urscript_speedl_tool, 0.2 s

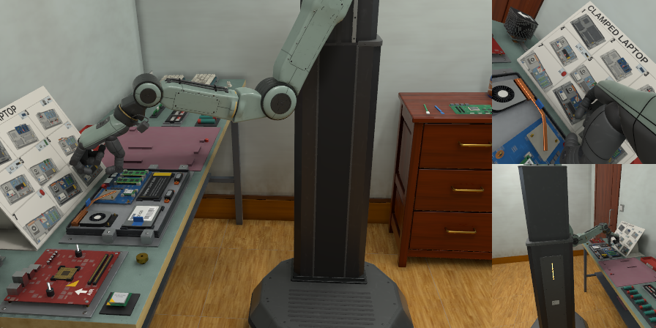R -407 549 1170, -14 99 5, -97 -12 -20, 17, tips 22 31 128, 23 82 131, 8 52 90, -14 48 79. Base. Camera 618, -1 41 91, 100 4 0

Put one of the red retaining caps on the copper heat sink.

speedl(in_tool([-0.075, -0.033, 0.011, 0.02, 0.04, 1.14]), a=5)
rq_move(217)
set_thumb([0.000, 0.000, 0.000])
set_index([0.000, 0.000, 0.000])
set_middle([0.000, 0.000, 0.000])
set_ring([0.000, 0.000, 0.000])
set_base([0.000, 0.000, 0.00])
